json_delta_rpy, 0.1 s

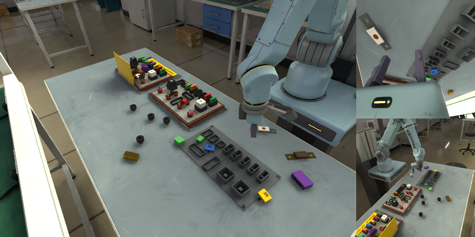R 437 59 65, -5 12 -99, 79 61 3, 58. Base. Camera 871 320 533, -41 -64 -65, -81 58 -6

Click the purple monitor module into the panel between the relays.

{"arm": {"position": {"x": 2.2, "y": 23.1, "z": -1.1}, "rotation": {"roll": 4.5, "pitch": 3.5, "yaw": 4.3}}}
